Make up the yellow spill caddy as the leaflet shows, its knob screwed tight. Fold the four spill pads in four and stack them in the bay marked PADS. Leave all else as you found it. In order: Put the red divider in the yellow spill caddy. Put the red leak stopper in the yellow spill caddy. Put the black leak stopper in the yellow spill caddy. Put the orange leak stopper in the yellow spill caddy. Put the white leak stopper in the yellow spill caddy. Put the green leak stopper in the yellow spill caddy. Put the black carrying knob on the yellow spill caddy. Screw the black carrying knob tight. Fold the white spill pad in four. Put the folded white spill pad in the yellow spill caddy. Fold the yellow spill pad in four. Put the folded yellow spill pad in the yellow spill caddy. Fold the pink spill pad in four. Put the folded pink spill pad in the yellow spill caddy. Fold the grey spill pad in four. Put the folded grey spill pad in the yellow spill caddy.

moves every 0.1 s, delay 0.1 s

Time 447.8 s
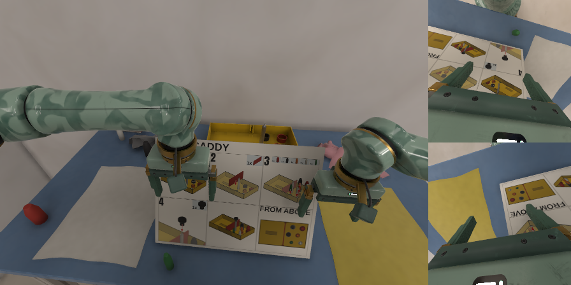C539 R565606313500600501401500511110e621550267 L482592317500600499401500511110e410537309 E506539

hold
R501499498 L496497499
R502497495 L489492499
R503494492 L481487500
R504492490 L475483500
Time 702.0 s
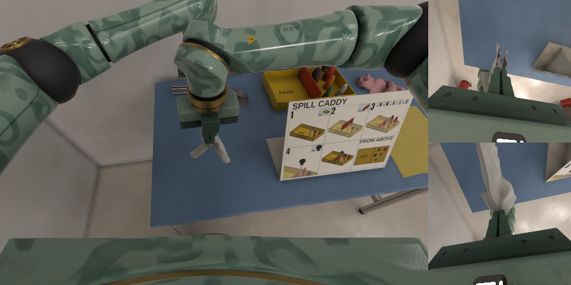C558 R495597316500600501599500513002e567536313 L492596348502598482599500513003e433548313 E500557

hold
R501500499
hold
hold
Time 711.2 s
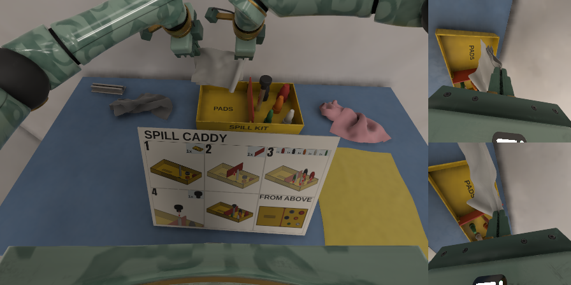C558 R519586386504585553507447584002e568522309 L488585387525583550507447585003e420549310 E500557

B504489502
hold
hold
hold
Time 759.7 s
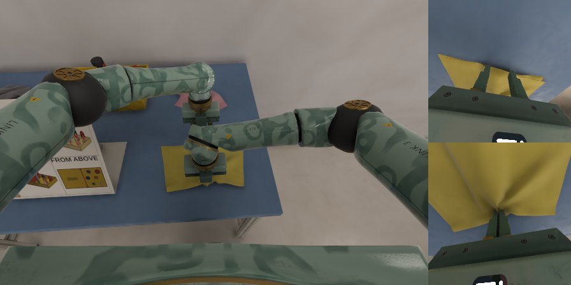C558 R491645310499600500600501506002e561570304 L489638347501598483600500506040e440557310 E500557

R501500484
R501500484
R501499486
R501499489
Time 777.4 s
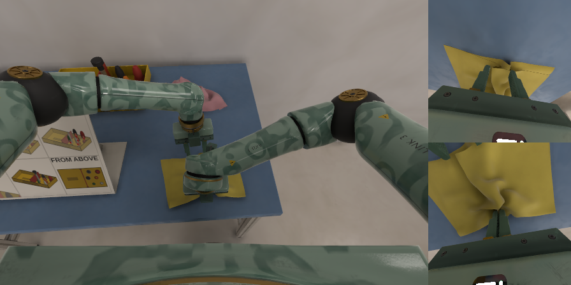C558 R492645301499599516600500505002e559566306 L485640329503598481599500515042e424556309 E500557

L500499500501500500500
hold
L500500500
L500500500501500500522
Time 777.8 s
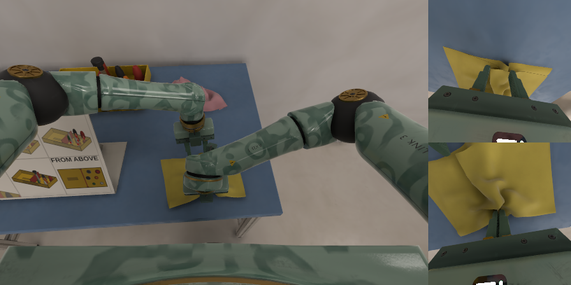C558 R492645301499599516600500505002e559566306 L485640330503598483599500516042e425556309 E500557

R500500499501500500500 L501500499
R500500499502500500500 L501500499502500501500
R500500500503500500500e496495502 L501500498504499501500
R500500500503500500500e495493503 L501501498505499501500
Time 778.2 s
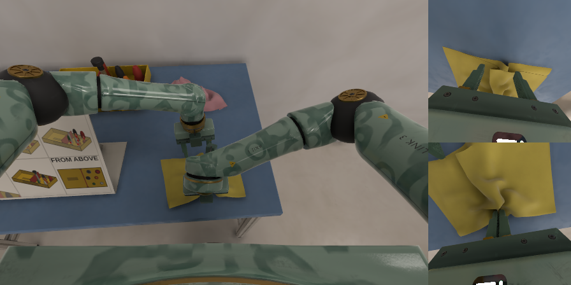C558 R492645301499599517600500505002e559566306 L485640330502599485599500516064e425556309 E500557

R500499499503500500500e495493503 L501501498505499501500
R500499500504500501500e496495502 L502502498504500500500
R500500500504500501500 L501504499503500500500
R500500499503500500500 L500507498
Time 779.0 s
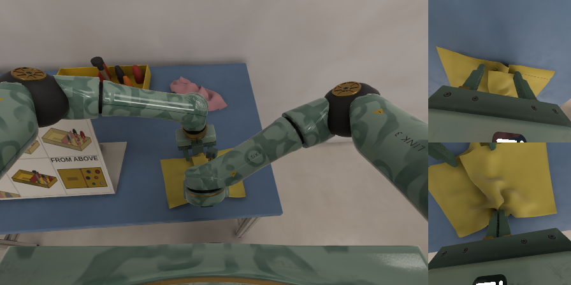C558 R492645301499596527600500505002e556562307 L486644329501600493599500517064e425557309 E500557

L500501500
hold
hold
hold
R500500499 L500501501
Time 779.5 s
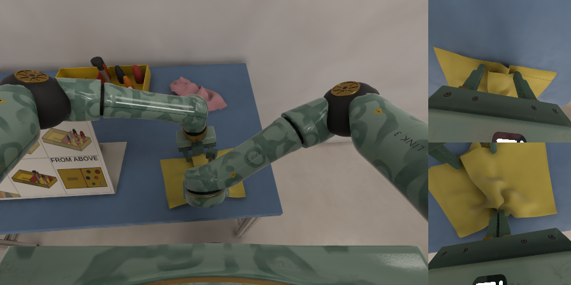C558 R492644301499596528600500505002e555562307 L486645329501600493599500517064e425558309 E500557

L500502503
L500502502
hold
hold
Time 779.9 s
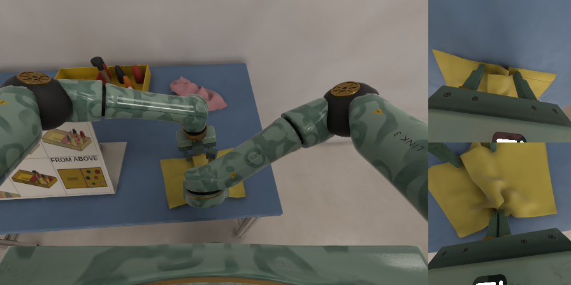C558 R492645301499596528600500505002e555562307 L486646330501600493599500517064e425558309 E500557

L500499500
hold
L500500500
L500501500
L500502499
L500502499
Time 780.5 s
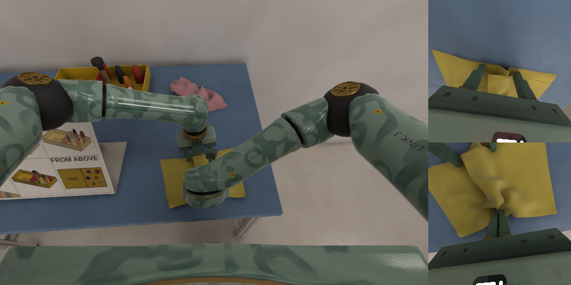C558 R492644301499596528600500505002e555562307 L486646330501600493599500517064e425558309 E500557

L500502499
hold
hold
L500502499500499500540
L500502499500499500540
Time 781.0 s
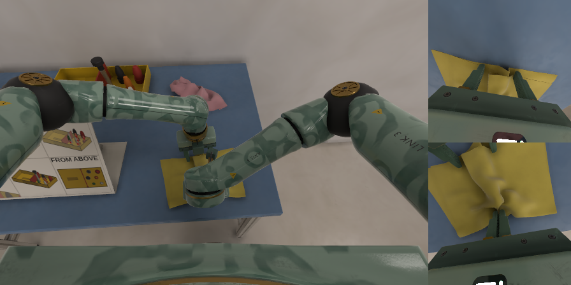C558 R492645301499596528600500505002e555562307 L486647330501600493599500517065e426559309 E500557

L499502499500500500532
L499501500
hold
L500502499
L500502499
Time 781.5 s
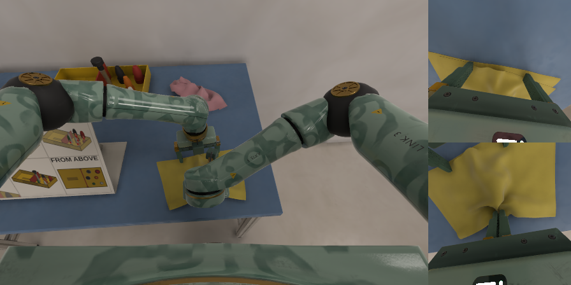C558 R492645301499596528600500505002e555562307 L486647330501600493598500518110e426559309 E500557

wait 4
L499501499
hold
hold
L500502500
hold
hold
L500496501501499500500
L500493501501498500500
L500491502501498500500
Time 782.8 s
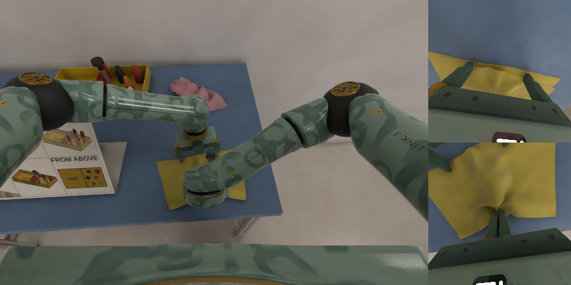C558 R492645301499596528600500505002e555562307 L486646330501600494598500518110e426558309 E500557

L500490501501498500500
L500493501
hold
hold
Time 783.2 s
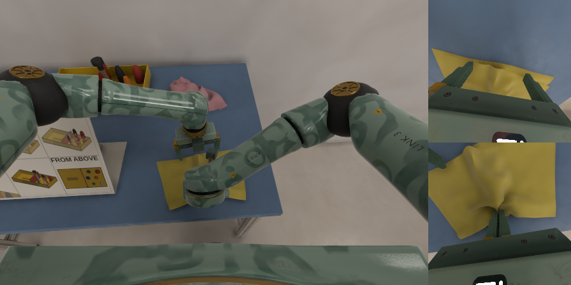C558 R492644301499596528600500505002e555562307 L486643331501600495598500521110e425556309 E500557

L500500499
L500500499500500500460
L500499500500500500460
L500499502500500500460
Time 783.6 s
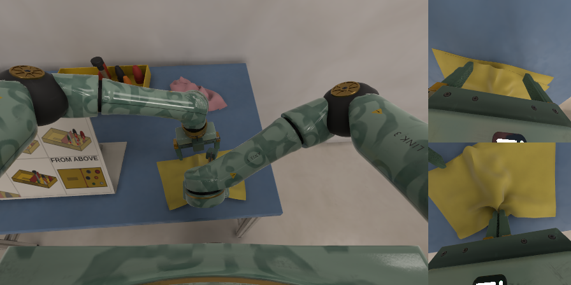C558 R492644301499596528600500505002e555562307 L486643331501600495598500521096e425556309 E500557

L500499503500500500474
L500500502
L500502501
L500504500
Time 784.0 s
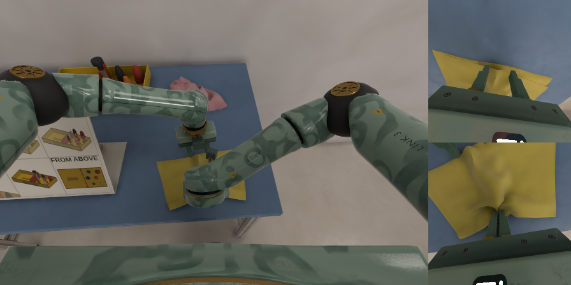C558 R492644301499596528600500505002e555562307 L486642332501600495598500521044e425556309 E500557

L500505500
L500504499
L500503499
hold
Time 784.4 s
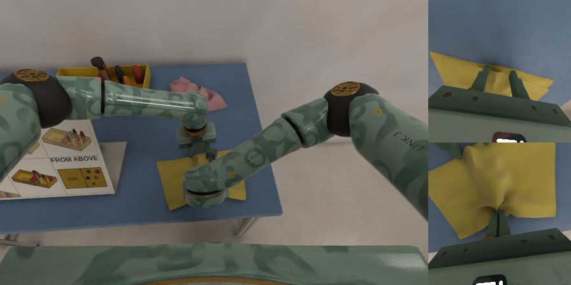C558 R492644301499596528600500505002e555562307 L486644332501600495598500521044e425557309 E500557

L500501500
hold
hold
hold
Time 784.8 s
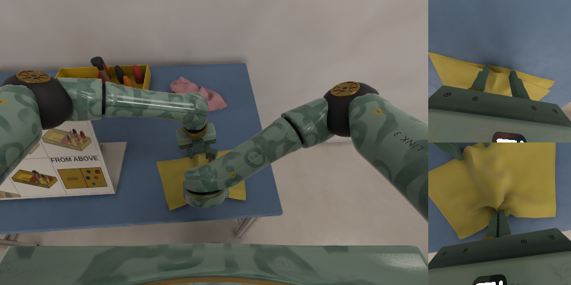C558 R492644301499596528600500505002e555562307 L486645332501600495598500521044e426558309 E500557

L500501499
L500502499
hold
hold
hold
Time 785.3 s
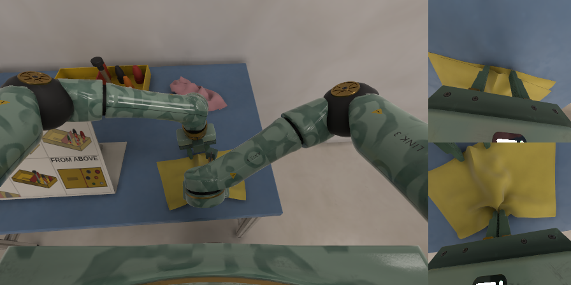C558 R492644301499596528600500505002e555562307 L486646332501600495598500521044e426558309 E500557

hold
L500501499
L500502499
L500503500
L500502500
L500502499
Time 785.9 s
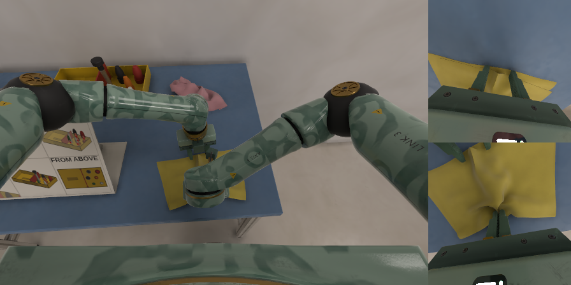C558 R492644301499596528600500505002e555562307 L486647332501600495598500521044e426559309 E500557

hold
hold
L500502499500500500490
L500502499500500500490
L500502499500500500490
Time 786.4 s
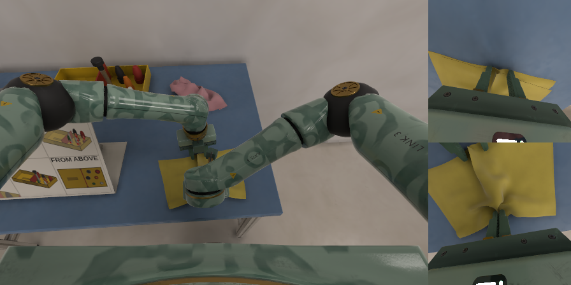C558 R492645301499596528600500505002e555562307 L486647332501600495598500521034e426559309 E500557

L500502499500500500490
L500502499500500500490
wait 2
L500502499500500500490
L500502499500500500490
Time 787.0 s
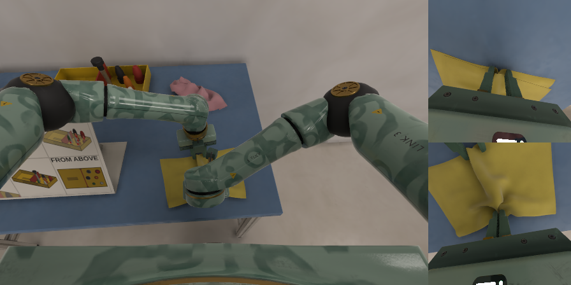C558 R492645301499596528600500505002e555562307 L486647332501600495598500521024e426559309 E500557

L500502500500500500493
L500502500500500500493
L500502499500500500495
L500502499500500500495
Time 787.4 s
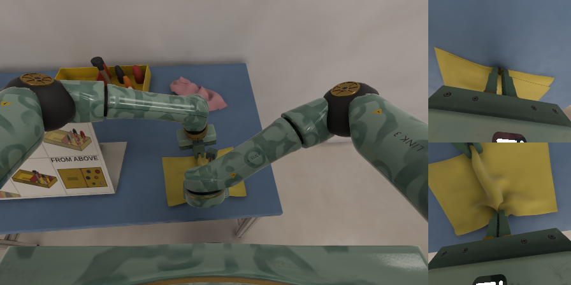C558 R492644301499596528600500505002e555562307 L486647332501600495598500521011e426559309 E500557

L500502499500500500495
L500502499500500500495
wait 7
R501493500 L500496500
R501486500499499500500 L500488500499500500500
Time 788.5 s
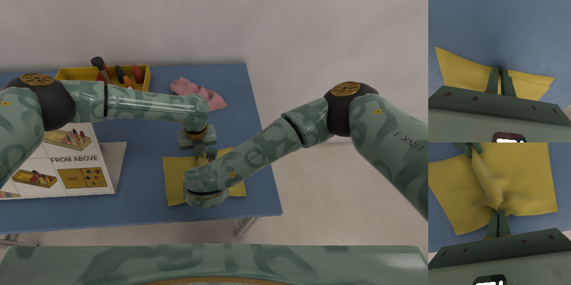C558 R492644301499596528600500505002e555562307 L486646332501600495598500521008e426559309 E500557

R500483500498498500500 L500482500498500499500
R499481499497497500500 L500479500
R500479500497497499500 L500477500498500500500
R500477500497498499500 L500476501498500500500
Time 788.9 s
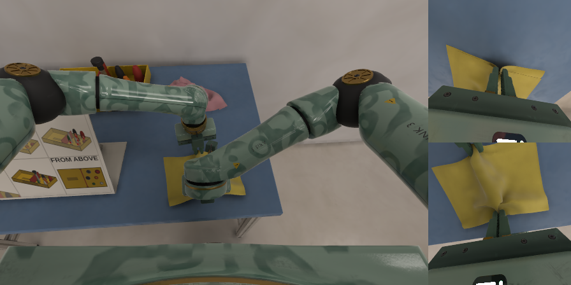C558 R492636301498597525600500509002e557558309 L486638332502600493598500521008e424555309 E500557

R500476501497498500500 L500475501498500500500
R500476501497497500500 L500474502498500499500
R500476501497497499500 L500473502497500499500
R500475502497497499500 L499474502
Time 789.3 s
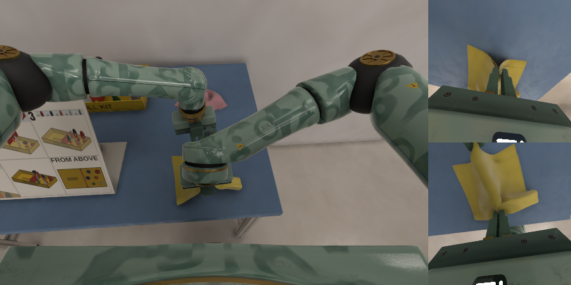C558 R492626301497598520599500512002e559551310 L486627333503599490598499521008e422549311 E500557

R500475503497497500500 L499474503498500500500
R501476503496497499500 L500474504498499500500
R501477504496496499500 L500475505498499500500
R500477504497496499500 L499476505498499499500e500483501
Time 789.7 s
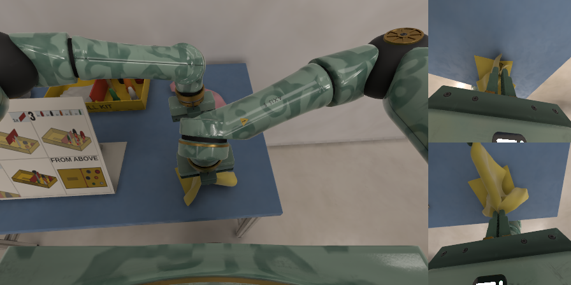C558 R492615302497599515599500517002e561544311 L486616334503599487598500522008e421542311 E500557

R500479504497497499500 L498477505498499499500e500484501
R501481505497497499500 L498479504498498500500
R501482504497497500500 L499481504
R501485504498497500500 L500484504499499500500
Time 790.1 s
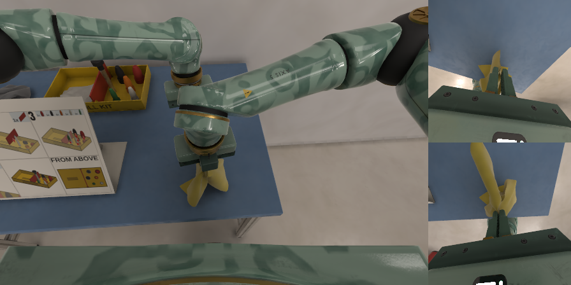C558 R492606305498599510597500522002e563538312 L485607336504599484597500524008e421536311 E500557

R500491502 L500491502
L500497501499500500500
L500499500
hold
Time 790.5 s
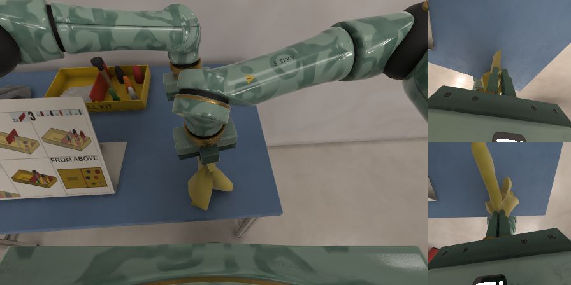C558 R492603305498600509597500524002e564535312 L485603337504598483597500524008e421533311 E500557

hold
hold
hold
hold
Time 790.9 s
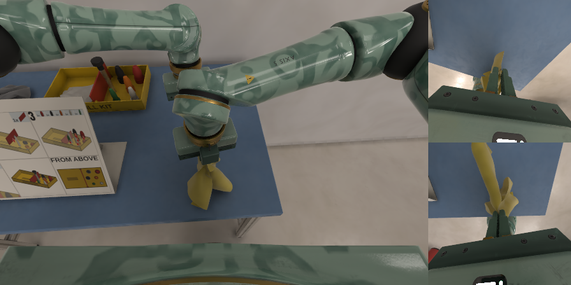C558 R492603305498600509597500524002e564535312 L485603337504598483597500524008e421533311 E500557

hold
hold
hold
hold
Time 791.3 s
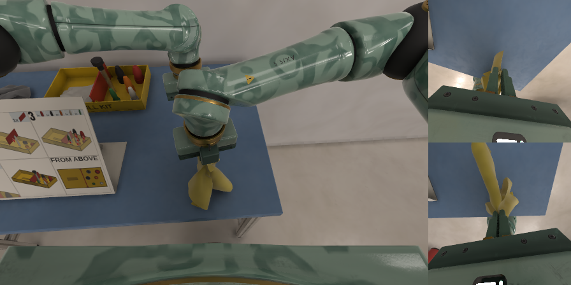C558 R492603305498600509597500524002e564535312 L485603337504598483597500524008e421533311 E500557

hold
hold
hold
R500500499500500500540
R500500499500500500540
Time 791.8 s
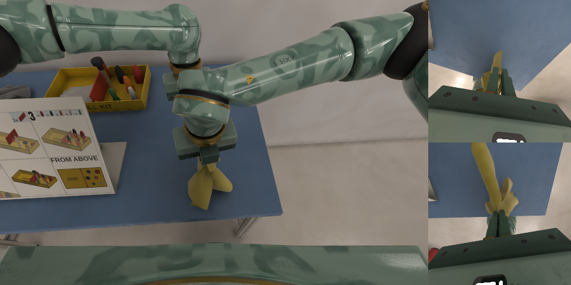C558 R492603305498600509597500524002e564535312 L485603337504598483597500524008e421533311 E500557

R500499499500500500540
R500499500500500500514
hold
hold
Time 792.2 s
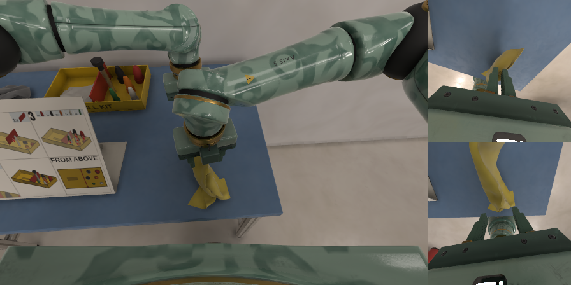C558 R492603305498600509597500524055e564535312 L485603337504598483597500524008e421533311 E500557

hold
hold
hold
R500496499
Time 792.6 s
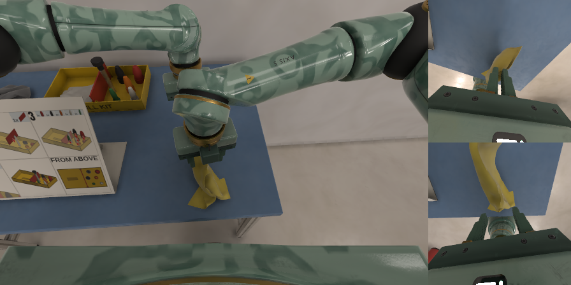C558 R492603305498600509597500524055e564535312 L485603337504598483597500524008e421533311 E500557

R500490498
R501485497500499500500
R502482498500498500500
R505483500501496501500 L499495499501501500500
